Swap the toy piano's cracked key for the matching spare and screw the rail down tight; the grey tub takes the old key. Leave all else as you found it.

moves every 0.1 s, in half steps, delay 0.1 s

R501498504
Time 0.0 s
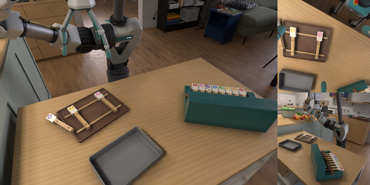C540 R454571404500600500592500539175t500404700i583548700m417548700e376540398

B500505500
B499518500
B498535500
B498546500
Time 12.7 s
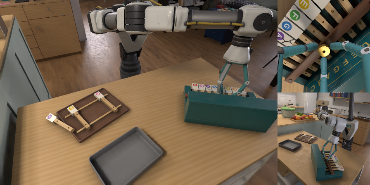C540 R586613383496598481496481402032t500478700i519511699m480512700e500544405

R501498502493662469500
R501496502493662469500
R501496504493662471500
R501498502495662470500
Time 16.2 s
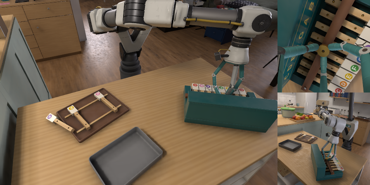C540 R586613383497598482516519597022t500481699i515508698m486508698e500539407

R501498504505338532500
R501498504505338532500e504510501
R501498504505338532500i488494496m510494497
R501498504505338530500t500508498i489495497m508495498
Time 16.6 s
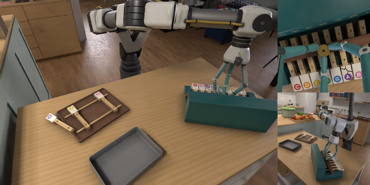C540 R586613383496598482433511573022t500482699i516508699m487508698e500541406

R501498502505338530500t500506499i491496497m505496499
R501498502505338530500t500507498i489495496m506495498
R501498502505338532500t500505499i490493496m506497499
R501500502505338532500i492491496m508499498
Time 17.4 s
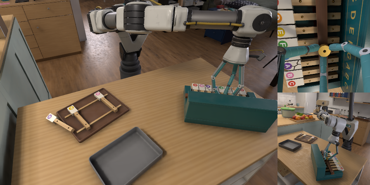C540 R586613383497598481442483420022t500483698i515511699m485508699e500543405

R502498501505338532500t500507498i488487494m515497495
R503500503505338532500i489488495
R503500503507338531500m515498495
R503500503507346529500t500505499i492491497m511498497e505504503
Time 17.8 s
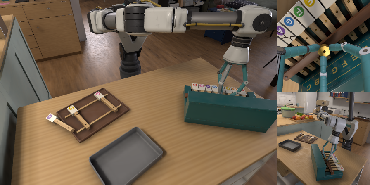C540 R586613383496598481528483405021t500483698i515510698m485508699e500544405

R503500503504388522500t500502500i497497499m504499499
R503498503502434512500t500499500i501500500m500501500
Ri502501500m500501499
Rt500498499i502501500m500502499
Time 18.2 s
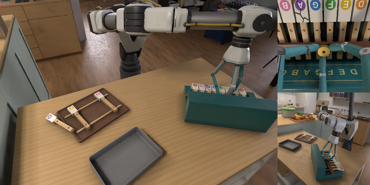C540 R586613383496598482577491437024t500482699i515510699m482507700e500544405

R501498504i502501500m500502499
R501498504499508498500t500499500
R501496504497550490500m501501500
R501496502497596482500
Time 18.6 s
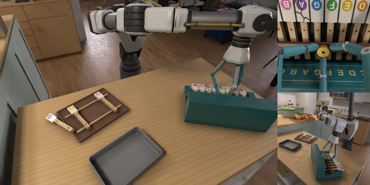C540 R587613383497598481577491437028t500480698i517511699m481510699e500544405

R499496502495632476500
R499496502494650473500
R499498502493658471500
R501498502493660469500m500499500
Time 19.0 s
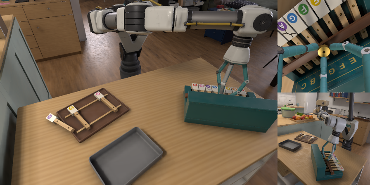C540 R586613383496598482518482403028t500480698i517512699m482510699e500544405

R501498502493662469500
R501498502493662469500t500499500i501500500m499501500
R501496504493662469500t500498501i502500501
R501498504493662469500
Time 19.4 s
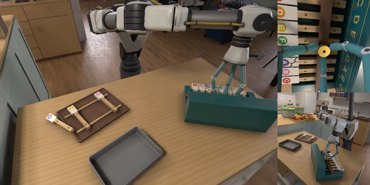C540 R587613383496598481434484426029t500479698i518512699m481510699e500543405

R501498504495662470500
R499498502495662470500t500499500m499501500e504496505
R501498502495662470500
R501498502493662469500
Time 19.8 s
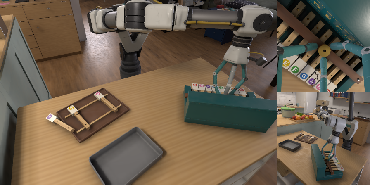C540 R586613383496598482400497505032t500477699i519512699m480511699e500542406

R501498504493662469500
R501500502493662471500
R499498502493662471500
R501498504493662471500
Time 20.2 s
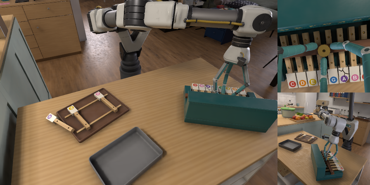C540 R587613383497598482441513580033t500477699i519512699m480512699e500541406

R501498502493662471500
R501498502493662469500
R501498502493662469500e506490507
R501498504493660469500
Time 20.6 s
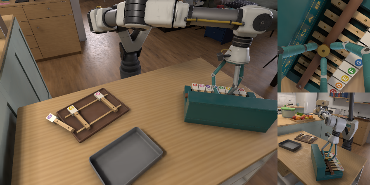C540 R587613383496598481526519595033t500477699i519512699m480512699e500540407

R499498504493660471500
R501498504495654470500t500502500i498498500m502499500
R501500504496614478500t500504500i496497500m504498500
Ri496497500
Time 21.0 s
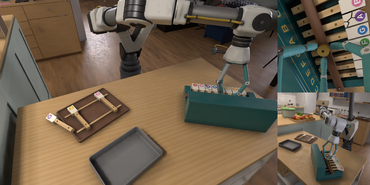C540 R587613383496598481591511541030t500478699i518511699m481511699e500537408

Rt500504500i497498500m503498500
Rt500502500i497499499
Rt500506498i492496497m507496498
Rt500509497i488494496m511493496
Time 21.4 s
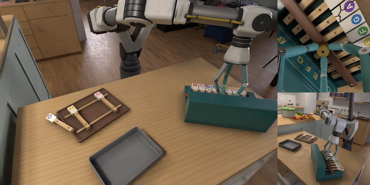C540 R587613383496598481597508523024t500481700i516509699m484510699e500537408

Ri489494496
Rt500510497i488493496m511493496
hold
Rm511492496
Ri488493496
Rt500510497m512492496
R499498502501492502500t500511497i487492496
R499498502502452508500
R499498502503406518500
R501498502506368525500
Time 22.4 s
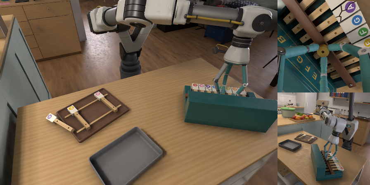C540 R587613383496598482595509529021t500482699i514509699m485509699e500537408

R501498502505350530500
R501498502505342530500i489490495m513493495
R501496502505340530500
R501496502505338530500
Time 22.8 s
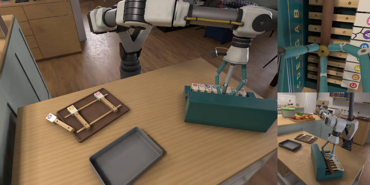C540 R586613383496598482548518586021t500482699i514509699m485508699e500539407

R501496502505338532500m511494497
R501496502505338532500
R502498501505338532500
R502498501505338532500
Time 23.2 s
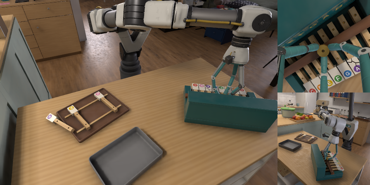C540 R586613383497598482462516591021t500482699i515508699m486509698e500541406

R501498504505338530500i487490494m509492497e504508499
R501498504505338530500
R501498504505338530500
R503498503505338532500
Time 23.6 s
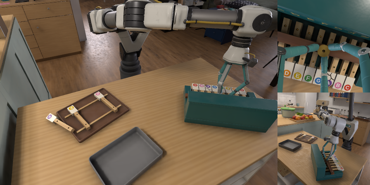C540 R586613383497598482404502528021t500482699i515509700m486509698e500542406

R503498503505338532500
R501498504505338532500
R501498504505338532500t500509497i488488494m510491496
R501498504505338532500
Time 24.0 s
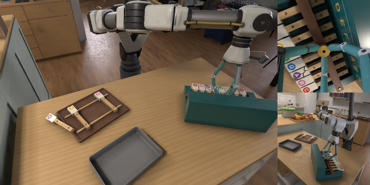C540 R586613383496598481418487444021t500483698i514510700m485510699e500543406

R501498504505338532500
R501498504507338529500
R499498504507338529500
R499498504505338532500i489487494m513491495
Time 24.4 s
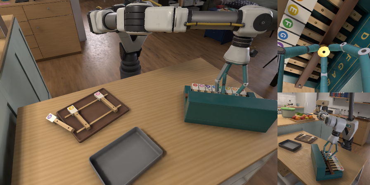C540 R587613383496598481494481402021t500484698i514510699m485510699e500544405

R499498504505346530500t500506498i492490496m510493496
R499498504502386522500t500502500i497497499m503498499
Rt500499500i501500501m499500500
Rt500499500i502501501m499501500
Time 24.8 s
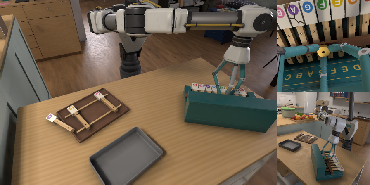C540 R587613383497598482570489429022t500483698i513510699m484510700e500545405

Rt500498500i503500500m499501500
R501498502t500498500i502500500m499501500
hold
Rt500501500i501500500
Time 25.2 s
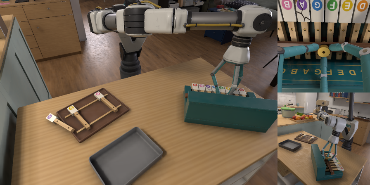C540 R586613383497598481578491438028t500480698i516512700m482511700e500545405

R501498502499508498500t500501500i503501499m499501499
R501498502497548490500t500499501i503501500e507496504
R501498502497596482500t500497501i503500500m499500500
R501496502494632475500t500497501
R501498504494650473500
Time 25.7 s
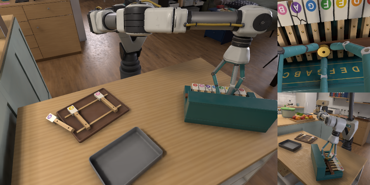C540 R586613383496598481563488424031t500479699i519512699m481512699e500544405

R501498502493658471500
R501498504493660471500t500499500
R501498502493662469500
R501498502493662469500
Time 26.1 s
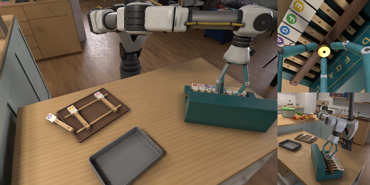C540 R586613383496598481484481403032t500478699i520512699m480511700e500544405

R499498502493662469500
R499496502493662469500
R499496502493662469500e503494503
R501498502493662469500
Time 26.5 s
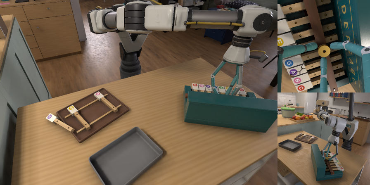C540 R586613383496598481413488452033t500477699i520512699m480511700e500543406

R501498504495660468500
R501498504495660468500
R501498504495662470500
R501498502493662471500
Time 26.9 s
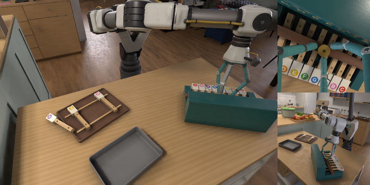C540 R587613383497598481407504537033t500477699i520512699m480511700e500541406

R501498502493662471500
R501498502493662471500e507492508
R499498504493662469500
R501498504493662469500
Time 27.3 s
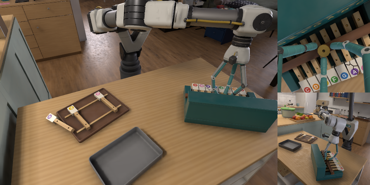C540 R586613383496598481471517594033t500477699i520512699m480511700e500540407

R501498504493662469500
R501498502495662470500
R501498502495662470500
R501500502495654470500t500502500i498498500m503498500
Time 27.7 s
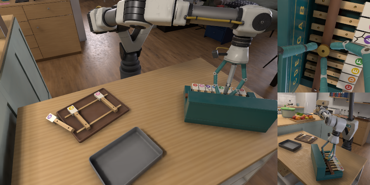C540 R586613383496598481557518580033t500477699i520512699m480511700e500538408

R501500502496612478500t500504500i496497500m505497500
Rt500504500
R499498504498528494500t500504500i496498500m503498500
Rt500503499i496498498m505497498
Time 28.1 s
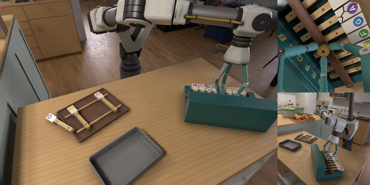C540 R587613383497598482596508527026t500480699i517509700m484509700e500537408

Rt500507498i491495497m510494496
R501498502t500510496i487493495m515491494
hold
Rt500509497i488495496
hold
Ri487495496m513491495
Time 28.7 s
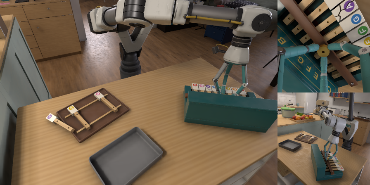C540 R586613383497598481597507522022t500482698i515508699m485509699e500537408

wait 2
R501496502501452510500
R501496502504402520500
R501496502506364525500
R501496504507348529500
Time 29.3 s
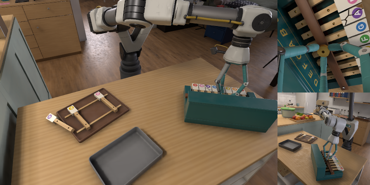C540 R586613383496598482586512549022t500482698i514509699m485508699e500538408

R501496502505342530500
R501496504505338530500
R501496504505338530500
R501498504505338530500
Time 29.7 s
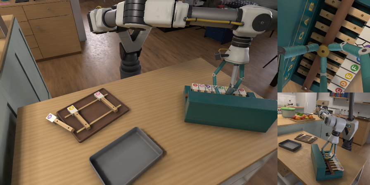C540 R586613383497598482517519597022t500482699i515509699m485508699e500539407

R501498504505338532500e509510502
R501498504505338532500
R501498504505338532500t500507498i490495496m510495497
R501498504505338530500t500506498i491496496m509496497
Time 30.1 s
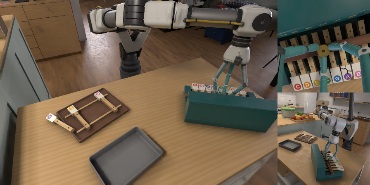C540 R586613383497598482434511574022t500482699i515509699m486508698e500541406

R501498504505338530500t500507498i489495496m510494497
R501498504505338530500t500508498i487494495m511493497
R501498504505338532500t500509498i485493495
R501498504505338532500m512493496
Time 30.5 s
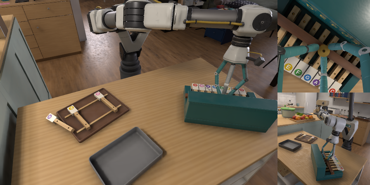C540 R586612383497598482400496496022t500482698i516509699m486509699e500542406

R501500504505336532500t500508498
R499500504505336532500i486492494m513492495
R499500504505338532500
R499500504505338532500
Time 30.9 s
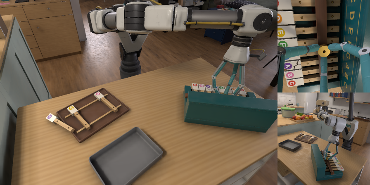C540 R587612383497598482442483420022t500483698i515510699m485509699e500543405

R499498504505338532500
R499498504505338532500
R499498502507338531500
R499498502507346529500t500504499i491493497m512495496e502504501
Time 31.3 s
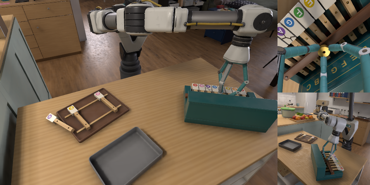C540 R587612383497598481528483405022t500484698i513510698m484509700e500544405

R499498502504388522500t500501500i498498500m504498499
R499498502502434512500t500499500i501500501m500501500
Rt500499500i502501501
Rt500498500i502501500m499501499
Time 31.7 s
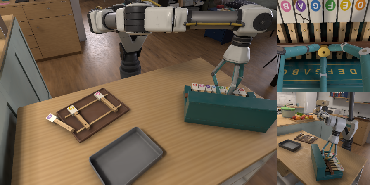C540 R586612383497598482577491437024t500482698i514511699m482509700e500544405

Rt500498500i502501500
Rm499501500
Ri502500500m498502500
R501498502499508498500t500499501i502500500m499501500
R501498502497550490500t500498501i503500500
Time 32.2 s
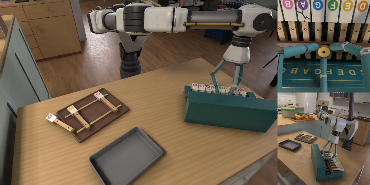C540 R586613383497598482578491438029t500480698i517512699m480511700e500544405

R501498502495596483500
R501498504495634476500t500498500
R501498504494650473500
R501498504493658471500
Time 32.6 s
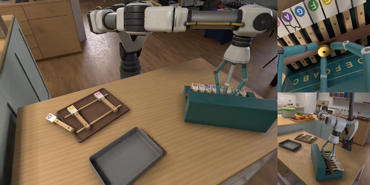C540 R586612383496598481538484409032t500478699i520512699m480511700e500544405

R501498502493660469500
R501498502493662469500
R501498502493662469500
R501498502493662469500
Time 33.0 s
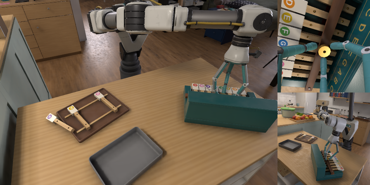C540 R586613383496598481453482414033t500477699i520512699m480511700e500543405

R501498502493662469500
R501498504493662469500e504494505
R499498502495662468500
R499498504495662470500
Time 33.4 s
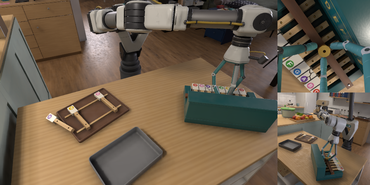C540 R587613383497598481402493483033t500477699i520512699m480511700e500543406

R501498502495660470500
R501498502493660471500
R501498502493662471500
R501498502493662469500
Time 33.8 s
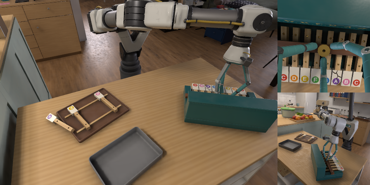C540 R586613383496598482424509565033t500477699i520512699m480511700e500541406

R501498504493662469500
R501498504493662469500e504494505
R499498504493662471500
R501498502495662470500
